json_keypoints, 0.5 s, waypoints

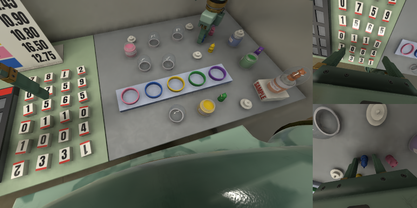R 619 -373 816, 0 0 -100, 59 -80 0, 42. L 389 254 963, 1 0 -100, 1 -100 0, 110. Base. Camera 195 -17 1192, 38 -11 -92, -29 -96 0
{"right": {"points": [619.3, -373.3, 936.3, 600.4, -348.0, 816.4, 637.5, -398.2, 816.2]}, "left": {"points": [387.7, 254.7, 1082.9, 389.1, 189.2, 963.2, 388.2, 319.2, 962.7]}, "base": [0.0, 0.0, 0.000]}

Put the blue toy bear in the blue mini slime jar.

{"right": {"points": [618.2, -373.3, 937.3, 611.9, -364.7, 817.3, 624.2, -381.3, 817.3]}, "left": {"points": [389.1, 254.3, 1083.5, 389.1, 189.4, 963.4, 389.0, 319.4, 963.5]}, "base": [0.1, 0.1, 0.000]}
